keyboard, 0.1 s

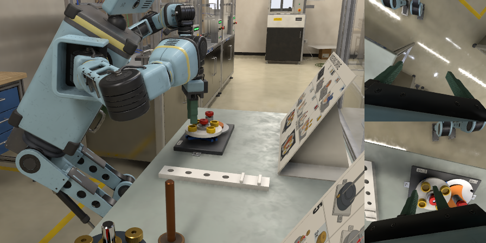R 26 328 1016, 0 100 1, -16 -1 99, 38. L 10 247 1582, 0 100 1, -6 -1 100, 110. Base. Camera 422, 0 32 95, 100 1 0

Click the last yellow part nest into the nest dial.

R> a1 r15 s12 e2 z32
